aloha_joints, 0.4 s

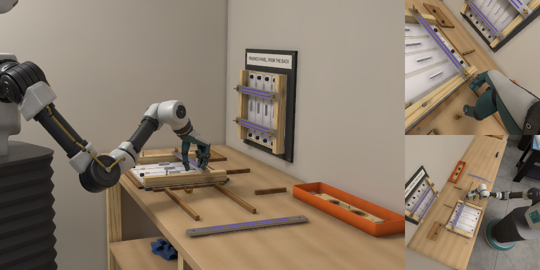R joints 23 27 104 22 -88 14, 531 -375 86, 1 1 -100, 99 -15 1, 43, tips 15 18 124, 23 76 126, 6 76 125, -10 40 66, -21 39 59. Torso joints 356. Base. Camera -793 -1505 509, 76 63 -18, 64 -77 1
[0.410, 0.477, 1.822, 0.376, -1.529, 0.248, 0.45, 0.015, 0.018, 0.124, 0.023, 0.076, 0.126, 0.006, 0.076, 0.125, -0.010, 0.040, 0.066, -0.021, 0.039, 0.059, 0.356, 0.000, 0.000, 0.000]

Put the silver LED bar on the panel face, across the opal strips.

[0.297, 0.633, 1.850, 0.287, -1.534, 0.634, 0.45, 0.015, 0.018, 0.124, 0.023, 0.076, 0.126, 0.006, 0.076, 0.125, -0.010, 0.040, 0.066, -0.021, 0.039, 0.059, 0.356, 0.000, 0.000, 0.000]
